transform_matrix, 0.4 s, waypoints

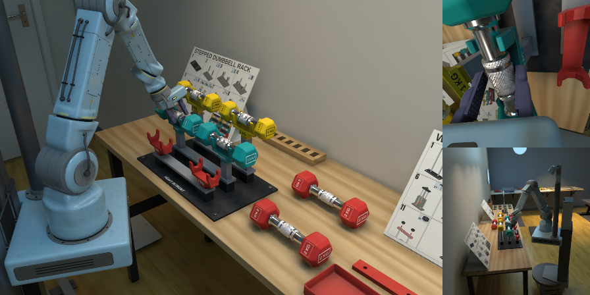R 365 349 162, 38 -2 -93, -86 -38 -34, 41. Base. Camera 234 -951 745, 19 86 -47, 97 -23 -2
matrix: 0.341 -0.861 0.378 0.365 -0.926 -0.377 -0.023 0.349 0.163 -0.342 -0.925 0.162; gripper: 0.041
base: 0.000 0.000 0.000

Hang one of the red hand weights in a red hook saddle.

matrix: 0.355 -0.867 0.350 0.371 -0.924 -0.382 -0.010 0.310 0.142 -0.320 -0.937 0.232
